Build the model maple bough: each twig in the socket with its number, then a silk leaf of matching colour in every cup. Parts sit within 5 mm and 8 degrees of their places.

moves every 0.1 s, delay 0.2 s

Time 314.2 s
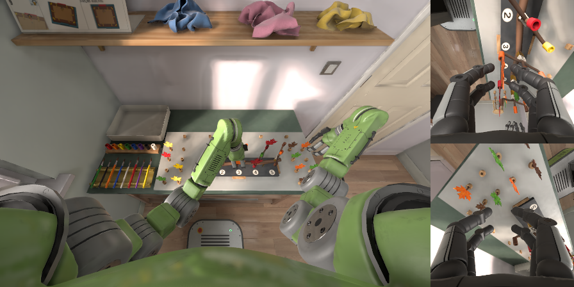C557 R625658346483598513441500419034t519475646i518525647m482525646r482475646e584615283 L528655326528596503501497600026t519521647i518479647m482479646r482521646e470632271 E500557

L470478512500500498500
L459491516499500498500
L451504518499500498500
L449513516500500497500
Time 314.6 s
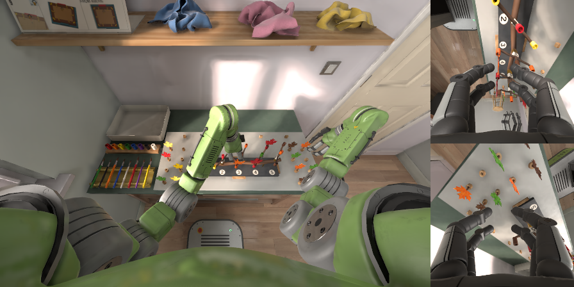C557 R625658346483598513441500419034t519475646i518525647m482525646r482475646e584615283 L522643329529596503500497600026t519521647i518479647m482479646r482521646e468625273 E500557

L450519514500500497500
L451523511500500497500
L451526508500500497500
L452528505500500497500
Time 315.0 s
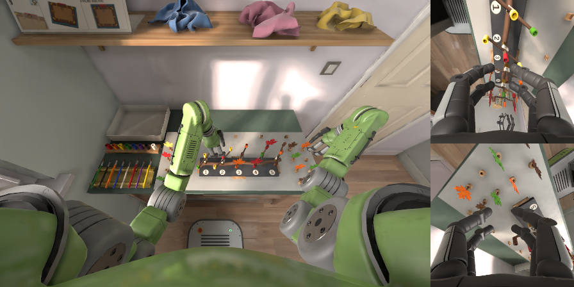C557 R625658346483598513441500419034t519475646i518525647m482525646r482475646e585615283 L502647336533594502500498600026t519521647i518479647m482479646r482521646e459626272 E500557

L452529503499500497500
L452530501499500497500
L453531498500500498500
L454532496500500498500
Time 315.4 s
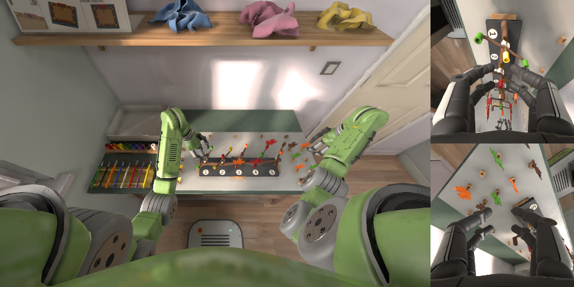C557 R625658346483598513441500419034t519475646i518525647m482525646r482475646e585615283 L483658340538592501501499600026t519521647i518479647m482479646r482521646e452631269 E500557

L454533494500500498500
L455533493500499498500
L457532492500499498500
L459532491500500498500
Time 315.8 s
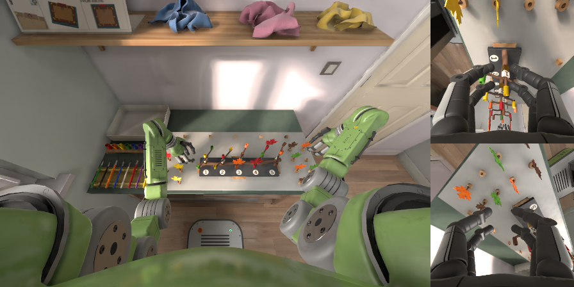C557 R625658346483598513441500419034t519475646i518525647m482525646r482475646e585615283 L464671339542591500501500600026t519521647i518479647m482479646r482521646e447635265 E500557

L468531491
L481529493
L491525497
L497519498
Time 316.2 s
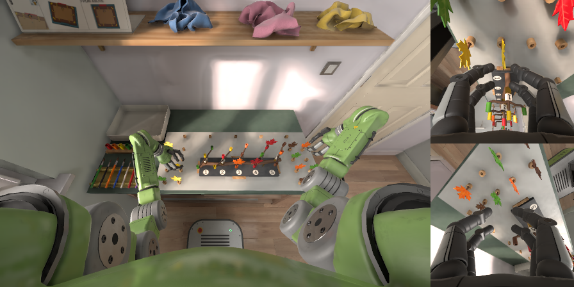C557 R625658346483598513441500419034t519475646i518525647m482525646r482475646e585615283 L448685335545589500500500600026t519521647i518479647m482479646r482521646e444638263 E500557

L499512499
hold
hold
L500499499500500500500
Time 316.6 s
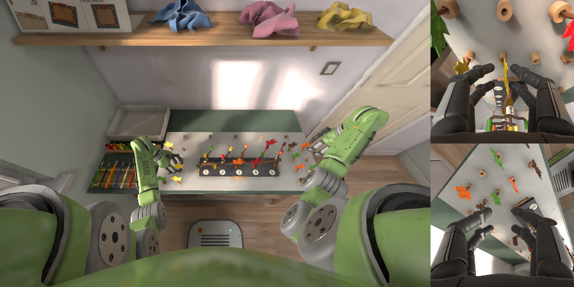C557 R625658346483598513441500419034t519475646i518525647m482525646r482475646e585615283 L446693335545589500500500600026t519521647i518479647m482479646r482521646e443639262 E500557

hold
Lt500495500i500505500m500504500r500496500
L499500499
Lt500495500i500505500r500496500
Lt500495500i500506500m500504500r500496500
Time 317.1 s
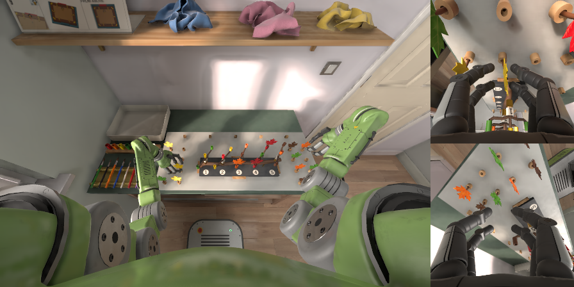C557 R625658346483598513441500419034t519475646i518525647m482525646r482475646e585615283 L446694335545589500500500600025t519521647i518479647m482479646r482521646e443639262 E500557

Lt500495500i500505500m500504500r500496500
Lt500495500i500505500m500504500r500496500
Lt500495500i500506500m500504500r500496500
Lt500495500i500506500m500504500r500496500
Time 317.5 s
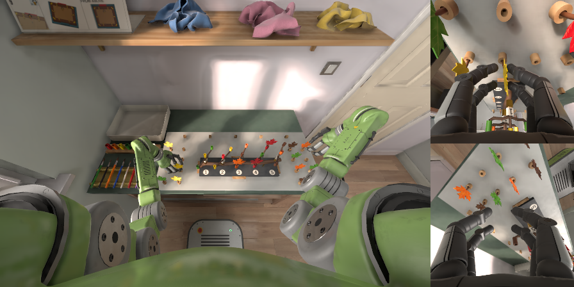C557 R625658346483598513441500419034t519475646i518525647m482525646r482475646e585615283 L446694335545589500500500600011t519514647i518486647m482484646r482516646e443639262 E500557

Lt500495500i500506500m500504500r500496500
Lt500495500i500506500m500504501r500496501
Lt500499499i500501499m500504500r500496500
Lt500500499i500501499m500505500r500495500
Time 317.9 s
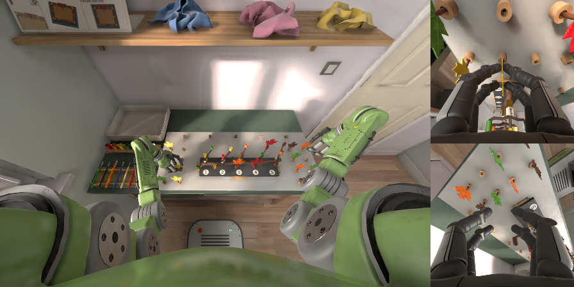C557 R625658346483598513441500419034t519475646i518525647m482525646r482475646e585615283 L446694335545589500500500600000t519508647i518492647m482488646r482511646e443639262 E500557

Lt500498499i500504498m500502499r500498499
Lt500494498i500509497m500505497r500495497
Lt500490497i500513495m500509495r500491495
hold
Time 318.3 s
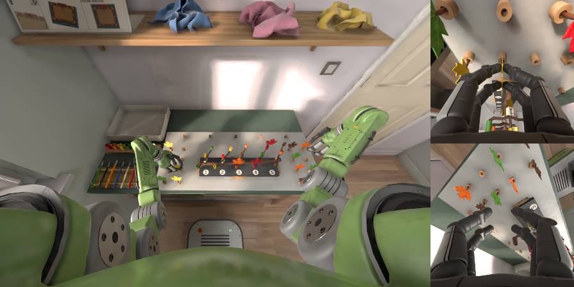C557 R625658346483598513441500419034t519475646i518525647m482525646r482475646e585615283 L446694335545589500500500600000t519508647i518492647m482492647r482508647e443639262 E500557

hold
Lm500508497r500492497
L500496499
L500490499
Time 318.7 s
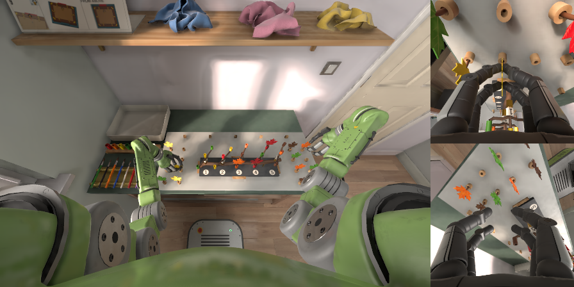C557 R625658346483598513441500419034t519475646i518525647m482525646r482475646e585615283 L446694335545590500500500600000t519506647i518493647m482493645r482507646e443639262 E500557

L500483499
L500479499
L506477503
L516473511500500500500
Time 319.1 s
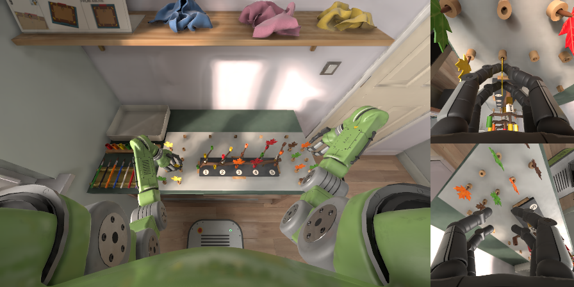C557 R625658346483598513441500419034t519475646i518525647m482525646r482475646e585615283 L446690335545590500500500600000t519506647i518493647m482493646r482506646e443638262 E500557

L527470519500500501500
L536468523500500502500
L542468523
L545469522500500501500
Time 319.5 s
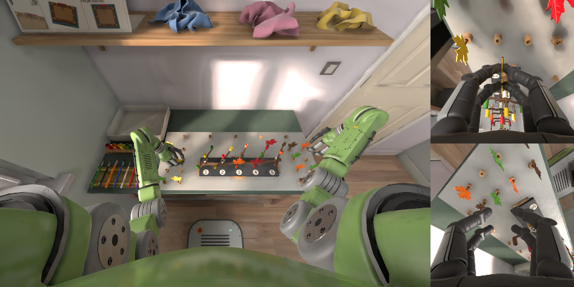C557 R625658346483598513441500419034t519475646i518525647m482525646r482475646e585615283 L452679339544590500500500600000t519506647i518493647m482493646r482506646e444636266 E500557

L547471519500500502500
L549471516500500502500
L550472513500500502500
L551473510
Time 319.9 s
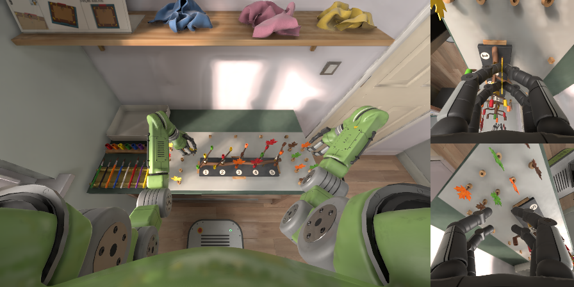C557 R625658346483598513441500419034t519475646i518525647m482525646r482475646e585615283 L470667348541591500500500600000t519506647i518493647m482493646r482506646e448632275 E500557

L551474507501500501500
L552475504500500501500
L553476501500500502500
L552479498
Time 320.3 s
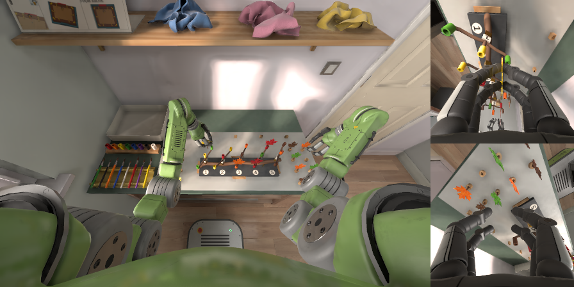C557 R625658346483598513441500419034t519475646i518525647m482525646r482475646e585615283 L492656353538593500500500600000t519506647i518493647m482493646r482506646e456628283 E500557

L548484495501500501500
L541490493
L528499494500500500500
L514507496
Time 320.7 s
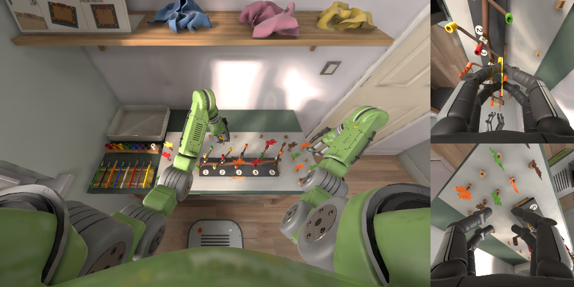C557 R625658346483598513441500419034t519475646i518525647m482525646r482475646e584615283 L514648353535594500500500600000t519506647i518493647m482493646r482506646e466623288 E500557

L503509498
hold
hold
hold
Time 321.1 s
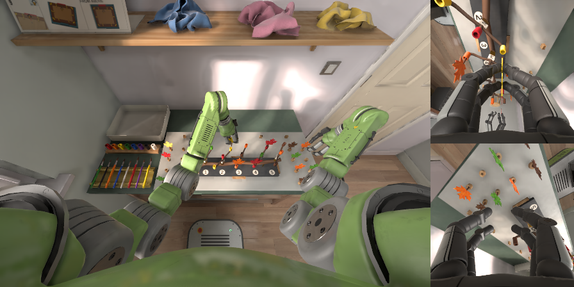C557 R625658346483598513441500419034t519475646i518525647m482525646r482475646e584615283 L522650352535594499500501600000t519506647i518493647m482493646r482506646e470623288 E500557

hold
L500504499
L500509499
L499510499501500501500
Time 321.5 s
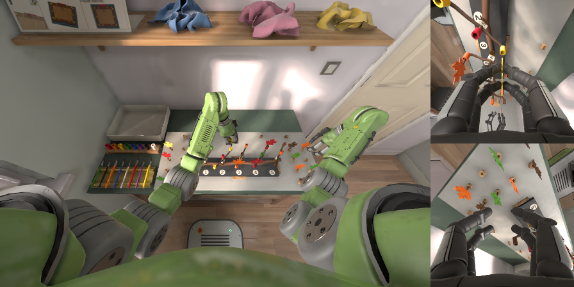C557 R625658346483598513441500419034t519475646i518525647m482525646r482475646e584615283 L522650352535594500500500600000t519506647i518493647m482493646r482506646e470623288 E500557

L499508499501500502500
L500508499500500502500
L501508499500500503500
L501508499500500503500
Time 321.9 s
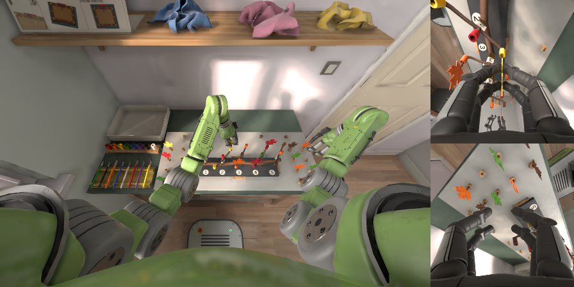C557 R625658346483598513441500419034t519475646i518525647m482525646r482475646e584615283 L522654352534594500500500600000t519506647i518493647m482493646r482506646e470625287 E500557

L501508499500500503500
L501507499500500503500
L501506499
hold
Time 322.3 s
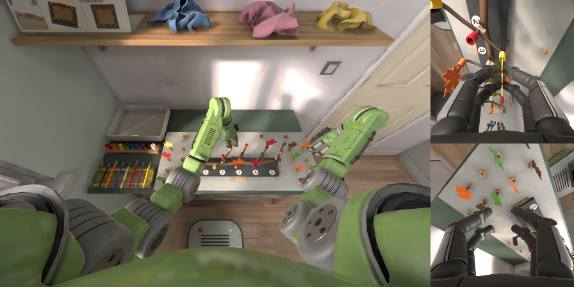C557 R625658346483598513441500419034t519475646i518525647m482525646r482475646e584615283 L523657352530595500500500600000t519506647i518493647m482493646r482506646e471625287 E500557

hold
hold
Lt500496498i500507498m500504499r500496499
Lt500500499i500501500m500501500r500499500
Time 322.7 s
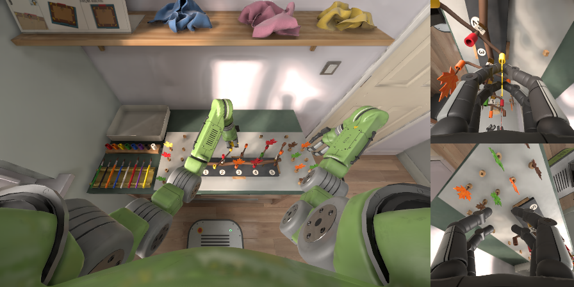C557 R625658346483598513441500419034t519475646i518525647m482525646r482475646e584615283 L523659352528596500500500600000t519506647i518493647m482493646r482506646e472625287 E500557

Lt500501500i500499500m500499500r500501500
Lt500501500i500498500m500498500r500502500
Lt500502500i500498499m500498499r500502499
Lt500503500i500497500m500497500r500503500
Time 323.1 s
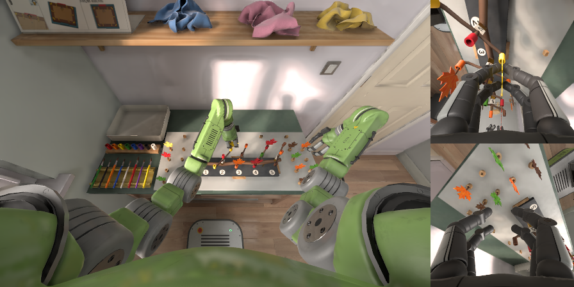C557 R625658346483598513441500419034t519475646i518525647m482525646r482475646e584615283 L523659352528596500500500600000t519507647i518492648m482492646r482507647e472625287 E500557

Lt500509499i500492499m500491500r500509500
Lt500513500i500487500m500486501r500514501
Li500490499m500489500r500511500
Lt500506500m500494500r500506500
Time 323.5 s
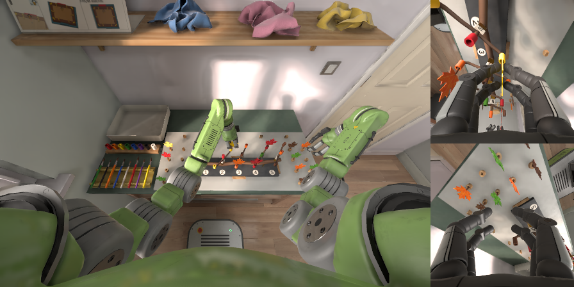C557 R625658346483598513441500419034t519475646i518525647m482525646r482475646e584615283 L523659352528596500500500600006t519511647i518489647m482489646r482511646e472625287 E500557

hold
Li500499500
L499495499
L499489499
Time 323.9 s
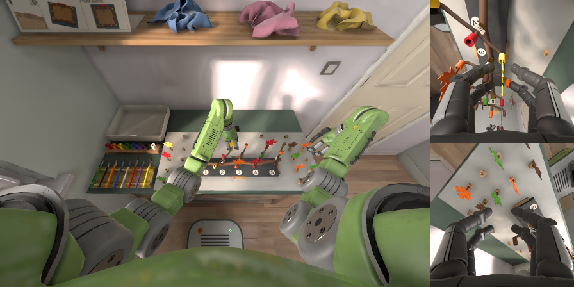C557 R625658346483598513441500419034t519475646i518525647m482525646r482475646e584615283 L523659352528596500500500600026t519521647i518479646m482478646r482521646e472625287 E500557

L498480499
L496471498
L487468498500501500500
L473473497499502499500
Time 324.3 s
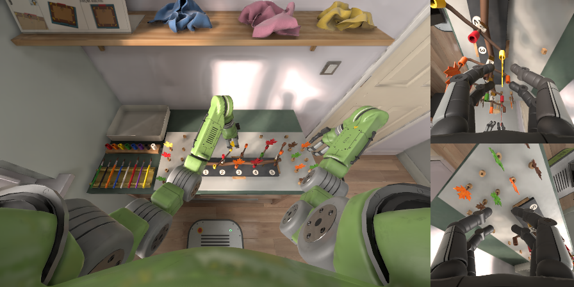C557 R625658346483598513441500419034t519475646i518525647m482525646r482475646e584615283 L523654352528596500500500600026t519521647i518479646m482478646r482521646e472623288 E500557

L460482495499503498500
L450492492499503498500
L445501489499504498500
L445508487498504498500
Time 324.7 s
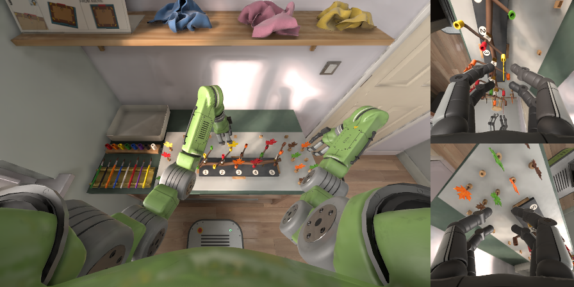C557 R625658346483598513441500419034t519475646i518525647m482525646r482475646e584615283 L511644351530595499503500600026t519521647i518479646m482478646r482521646e468619288 E500557

L446513484498505498500
L448516482498505498500
L450519480499505497500
L452522478499505497500
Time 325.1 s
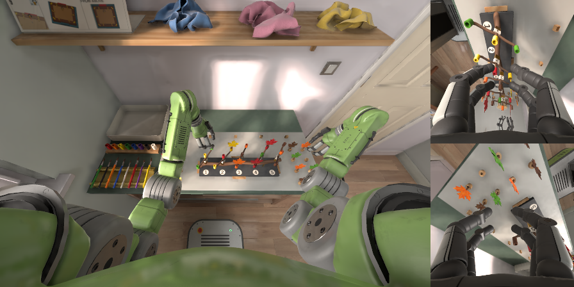C557 R625658346483598513441500419034t519475646i518525647m482525646r482475646e585615283 L489647346533594495509502600026t519521647i518479646m482478646r482521646e457619280 E500557

L454524475498505497500
L456526474498505498500
L458528472499505498500
L460530471499505497500
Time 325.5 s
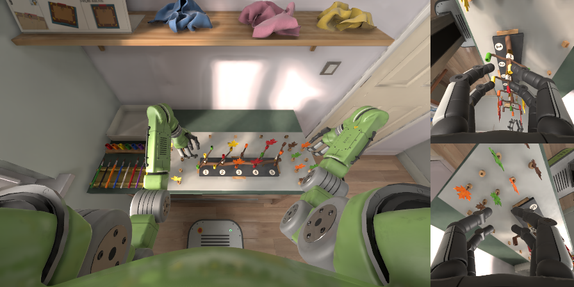C557 R625658346483598513441500419034t519475646i518525647m482525646r482475646e585615283 L470656337537592491516503599026t519521647i518479646m482478646r482521646e450621270 E500557

L463532471499504497500
L466535471499504498500
L471538474499504499500
L476541477499503499500
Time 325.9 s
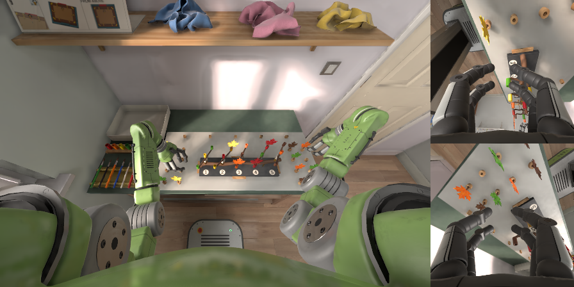C557 R625658346483598513441500419034t519475646i518525647m482525646r482475646e585615283 L455669325541590488522503598026t519521647i518479646m482478646r482521646e446624260 E500557

L483541484499502499500
L491537491
L497529497
L499521499
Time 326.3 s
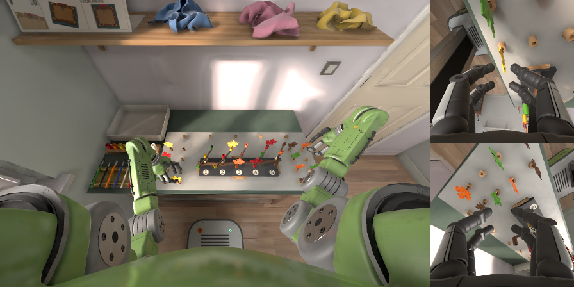C557 R625658346483598513441500419034t519475646i518525647m482525646r482475646e585615283 L446686317543589485526504596026t519521647i518479646m482478646r482521646e446629254 E500557

L499512499501500500500
L500505499
hold
hold
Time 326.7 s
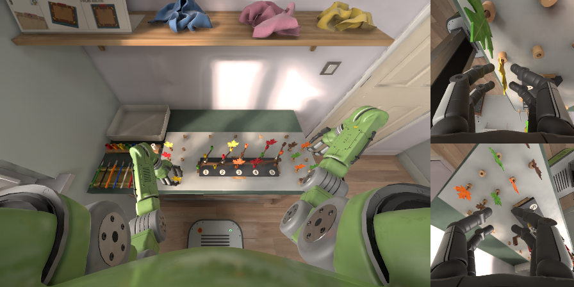C557 R625658346483598513441500419034t519475646i518525647m482525646r482475646e585615283 L446694317543589485526504596026t519521647i518479646m482478646r482521646e446633254 E500557

hold
Lt500495500i500505500m500504500r500496500
hold
Lt500495500m500504500r500496500
Lt500495500i500505500m500504500r500496500
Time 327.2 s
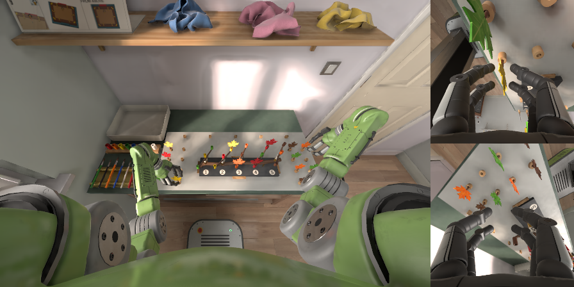C557 R625658346483598513441500419034t519475646i518525647m482525646r482475646e585615283 L446694317542589485526503596022t519519647i518481647m482480646r482520646e446633254 E500557

Lt500495500i500505500m500504500r500496500
Lt500495500i500505500m500504500r500496500
Lt500495500i500505500m500504500r500496500
Lt500495500i500505500m500504500r500496500
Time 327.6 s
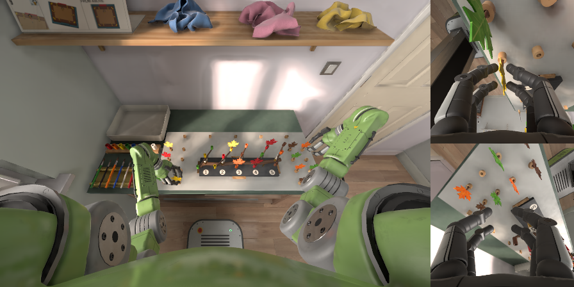C557 R625658346483598513441500419034t519475646i518525647m482525646r482475646e585615283 L446694317542589485526503596010t519513647i518486647m482484646r482515646e446633254 E500557

L499500499t500495500i500505500m500504500r500496500
Lt500495500i500505500m500504500r500496500
Li500505500m500504500r500495500
Lt500500499i500500499m500504500
